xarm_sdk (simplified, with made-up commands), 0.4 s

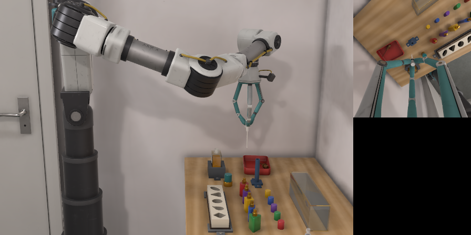R 595 11 224, 1 0 -100, -94 -34 -1, 8, tips 0 -9 199, 10 6 199, -9 5 199. Base. Camera 154 -1586 684, 11 96 -26, 99 -12 0
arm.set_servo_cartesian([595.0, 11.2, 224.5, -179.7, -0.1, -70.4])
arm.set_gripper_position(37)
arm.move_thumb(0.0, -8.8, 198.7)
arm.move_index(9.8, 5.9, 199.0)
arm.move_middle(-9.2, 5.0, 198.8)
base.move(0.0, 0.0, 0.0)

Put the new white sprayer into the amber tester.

arm.set_servo_cartesian([519.4, 73.4, 223.3, -180.2, 0.1, -25.1])
arm.set_gripper_position(0)
arm.move_thumb(0.0, 0.5, 195.5)
arm.move_index(-3.0, -1.5, 194.2)
arm.move_middle(3.8, -1.0, 193.8)
base.move(0.2, 0.2, 0.0)
